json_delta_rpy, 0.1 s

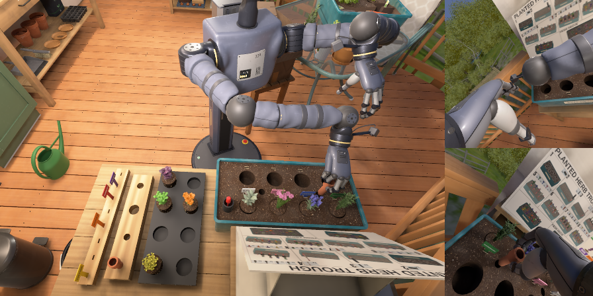R 649 32 1023, 7 -12 -99, 89 -43 12, 25, tips 15 26 124, 24 66 125, 6 66 125, -10 43 56, -22 42 51. L 485 170 1191, 0 0 -100, -100 0 0, 96, tips 15 12 123, 21 -106 124, 4 -106 125, -13 -107 122, -28 -104 102. Base. Camera 805 -456 1699, -51 26 -82, 41 91 4

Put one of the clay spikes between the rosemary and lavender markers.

{"right": {"position": {"x": -0.1, "y": -1.0, "z": -2.9}, "rotation": {"roll": -0.1, "pitch": -0.5, "yaw": 0.0}, "grip": 0.11}}
